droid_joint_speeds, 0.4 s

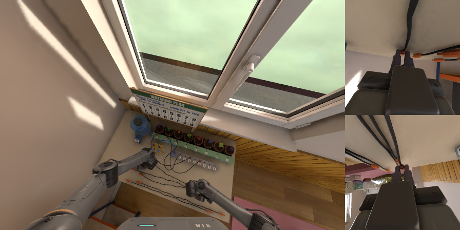R joints -13 23 -54 80 -41 -99 30, 40 -250 53, -25 -65 -72, 94 -35 0, 12. L joints 25 13 -89 47 -66 -74 45, 244 298 21, 2 73 -68, -100 3 0, 13. Torso joints 767. Base. Head 0 66. Camera 219 0 1017, 41 0 -91, 0 -100 0

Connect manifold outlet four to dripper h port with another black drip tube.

[-0.02, 0.05, 0.00, 0.09, 0.00, 0.03, 0.03, 1.00, 0.00, 0.09, 0.04, 0.16, -0.06, -0.01, 0.07, 1.00, 0.000, 0.000, 0.000, 0.000, 0.00, 0.00]
